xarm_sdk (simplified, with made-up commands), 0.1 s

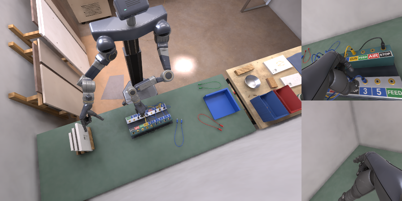R 555 -431 1278, 73 22 -64, 29 -96 0, 72, tips 15 -12 123, 15 105 124, 7 43 74, -10 41 66, -21 39 60. L 513 -140 983, 16 -17 -97, -90 -42 -8, 15, tips 15 -26 125, 15 -68 125, 6 -44 75, -10 -40 66, -21 -39 60. Base. Camera 821 -166 2131, -32 13 -94, 35 94 1
right.set_servo_cartesian([555.1, -431.3, 1278.2, 179.9, -49.9, 17.2])
right.set_gripper_position(633)
right.move_thumb(15.4, -12.3, 123.0)
right.move_index(14.9, 105.0, 123.9)
right.move_middle(6.7, 43.4, 74.1)
right.move_ring(-9.8, 40.6, 66.4)
right.move_little(-21.1, 39.3, 59.6)
left.set_servo_cartesian([513.4, -139.7, 983.1, -175.6, -13.0, -66.1])
left.set_gripper_position(131)
left.move_thumb(14.9, -25.8, 124.6)
left.move_index(15.2, -67.5, 125.3)
left.move_middle(5.7, -43.6, 75.1)
left.move_ring(-9.8, -40.1, 66.0)
left.move_little(-21.2, -39.2, 59.6)
base.move(0.0, 0.0, 0.0)

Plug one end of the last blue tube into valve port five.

right.set_servo_cartesian([554.9, -431.5, 1278.0, 179.9, -49.9, 17.2])
right.set_gripper_position(637)
right.move_thumb(15.3, -12.5, 123.1)
right.move_index(15.0, 105.1, 123.8)
right.move_middle(6.7, 43.8, 73.4)
right.move_little(-20.8, 39.3, 59.7)
left.set_servo_cartesian([520.0, -120.7, 1021.1, -175.7, -13.0, -64.6])
left.move_thumb(14.9, -25.9, 124.6)
left.move_index(15.0, -67.1, 125.2)
left.move_middle(5.7, -43.6, 74.8)
left.move_ring(-9.9, -40.0, 65.9)
left.move_little(-20.7, -39.2, 60.0)
base.move(0.1, 0.2, 0.0)
